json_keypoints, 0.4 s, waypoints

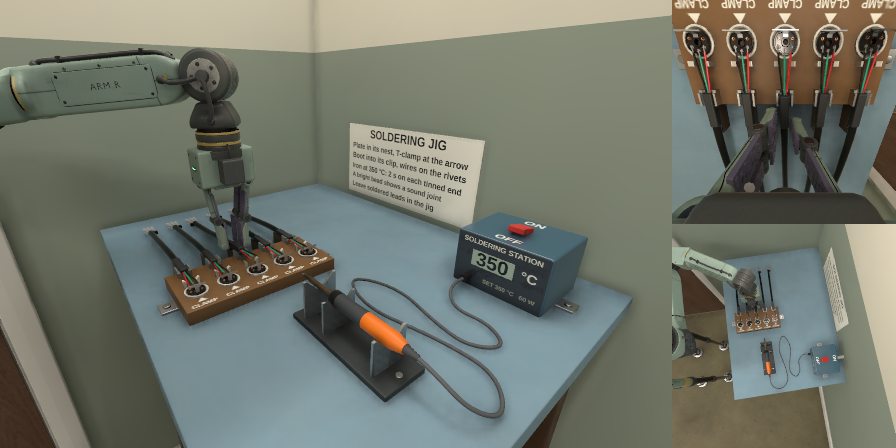R 551 163 44, 0 0 -100, -100 8 0, 17. Base. Camera 325 -343 283, 62 68 -38, 74 -68 0
{"arm": {"points": [551.2, 163.5, 163.8, 569.8, 161.9, 43.9, 532.9, 164.8, 43.8]}, "base": [0.0, 0.0, 0.000]}

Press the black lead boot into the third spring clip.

{"arm": {"points": [550.3, 155.1, 178.2, 560.4, 154.2, 58.2, 540.5, 155.8, 58.2]}, "base": [0.1, 0.2, 0.000]}
